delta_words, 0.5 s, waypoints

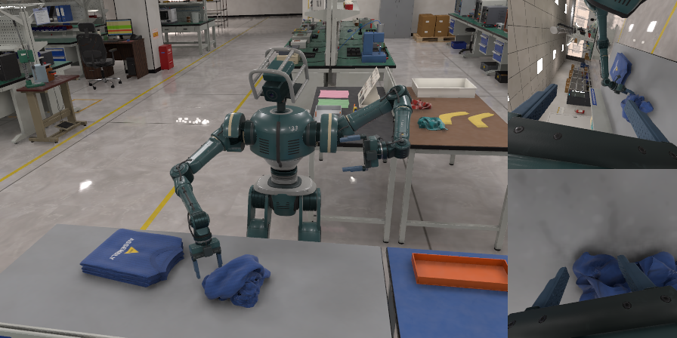R -216 1038 1363, 12 97 -22, 91 -1 41, 80. L 314 636 1516, -99 11 8, 11 99 -2, 110. Base. Camera 1875, -2 41 91, 100 4 0

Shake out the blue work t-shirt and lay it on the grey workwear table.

R left 1 down 4 away 1 tipaway 0 close 1 L right 0 B500500500
